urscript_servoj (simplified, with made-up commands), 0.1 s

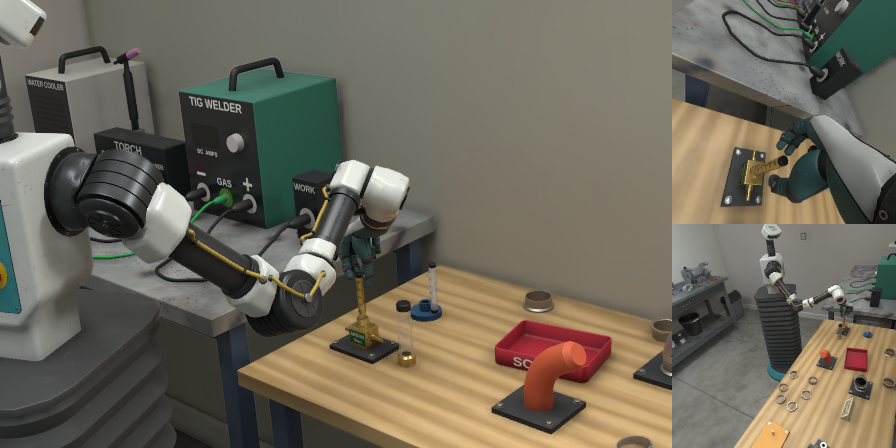R joints 33 25 85 51 -91 -42, 550 -321 153, 0 0 -100, 70 72 0, 36, tips 15 21 124, 24 72 125, 6 72 125, -10 40 66, -21 39 59. Torso joints 453. Base. Camera -1141 -977 916, 87 36 -34, 35 -93 -8
servoj([0.5672, 0.4415, 1.4788, 0.8855, -1.5889, -0.7246])
rq_move(160)
set_thumb([0.015, 0.021, 0.124])
set_index([0.024, 0.072, 0.125])
set_middle([0.006, 0.072, 0.125])
set_ring([-0.010, 0.040, 0.066])
set_little([-0.021, 0.039, 0.059])
set_torso([0.453])
set_base([0.000, 0.000, 0.0000])

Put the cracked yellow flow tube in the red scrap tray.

servoj([0.5609, 0.4381, 1.4730, 0.8821, -1.5779, -0.7332])
rq_move(159)
set_index([0.024, 0.073, 0.125])
set_little([-0.021, 0.039, 0.058])
set_base([0.000, 0.000, 0.0001])
